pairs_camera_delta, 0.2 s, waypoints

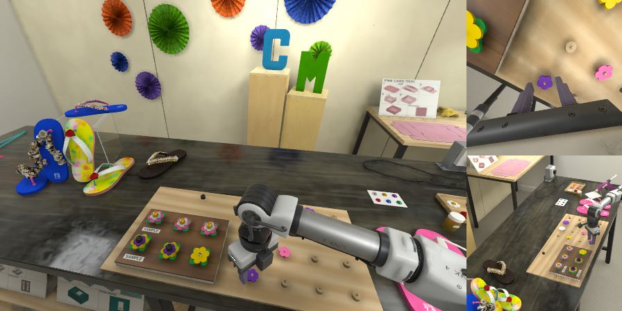R 46 286 515, 0 85 52, 81 -31 50, 44. Base. Camera 554, 0 -85 -53

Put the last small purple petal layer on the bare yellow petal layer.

position x=+0 y=+7 z=+4 rotation rx=+0.1 ry=-0.1 rz=-0.1 | base forward=+0 left=+0 turn_left=+0.0
